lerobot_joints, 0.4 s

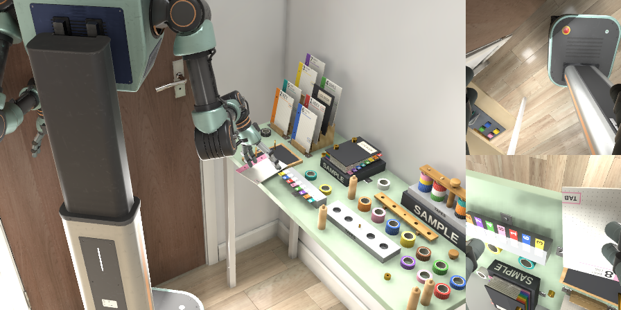R joints -25 14 107 -14 -87 -45, 262 -408 83, -5 -46 -89, 60 69 -39, 116, tips 0 -67 146, 12 66 146, -12 66 146. L joints -53 1 136 0 -83 90, 139 242 139, -1 1 -100, -2 -100 -1, 126, tips 0 75 145, 12 -74 147, -12 -74 147. Torso joints 911. Base. Camera -1242 -590 1206, 80 15 -58, 17 -98 -2
{"right_j1.pos": -25.0, "right_j2.pos": 14.3, "right_j3.pos": 107.1, "right_j4.pos": -14.0, "right_j5.pos": -87.3, "right_j6.pos": -45.2, "right_grip.pos": 92, "right_thumb_x.pos": 0.0, "right_thumb_y.pos": -67.3, "right_thumb_z.pos": 145.6, "right_index_x.pos": 11.5, "right_index_y.pos": 66.3, "right_index_z.pos": 146.4, "right_middle_x.pos": -11.5, "right_middle_y.pos": 66.2, "right_middle_z.pos": 146.5, "left_j1.pos": -53.1, "left_j2.pos": 1.4, "left_j3.pos": 135.6, "left_j4.pos": 0.3, "left_j5.pos": -82.9, "left_j6.pos": 89.8, "left_grip.pos": 100, "left_thumb_x.pos": 0.0, "left_thumb_y.pos": 75.1, "left_thumb_z.pos": 145.4, "left_index_x.pos": 11.5, "left_index_y.pos": -74.1, "left_index_z.pos": 146.5, "left_middle_x.pos": -11.5, "left_middle_y.pos": -74.1, "left_middle_z.pos": 146.5, "t1.pos": 910.6, "forward.pos": 0.0, "left.pos": 0.0, "turn_left.pos": 0.0}

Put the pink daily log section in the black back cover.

{"right_j1.pos": -23.4, "right_j2.pos": 27.4, "right_j3.pos": 105.7, "right_j4.pos": 22.7, "right_j5.pos": -82.7, "right_j6.pos": -44.5, "right_grip.pos": 92, "right_thumb_x.pos": 0.0, "right_thumb_y.pos": -67.2, "right_thumb_z.pos": 145.4, "right_index_x.pos": 11.5, "right_index_y.pos": 66.3, "right_index_z.pos": 146.3, "right_middle_x.pos": -11.5, "right_middle_y.pos": 66.3, "right_middle_z.pos": 146.4, "left_j1.pos": -53.0, "left_j2.pos": 1.4, "left_j3.pos": 135.6, "left_j4.pos": 0.3, "left_j5.pos": -82.9, "left_j6.pos": 89.9, "left_grip.pos": 100, "left_thumb_x.pos": 0.0, "left_thumb_y.pos": 75.2, "left_thumb_z.pos": 145.4, "left_index_x.pos": 11.5, "left_index_y.pos": -74.1, "left_index_z.pos": 146.5, "left_middle_x.pos": -11.5, "left_middle_y.pos": -74.1, "left_middle_z.pos": 146.5, "t1.pos": 910.5, "forward.pos": 0.1, "left.pos": -0.3, "turn_left.pos": 0.0}
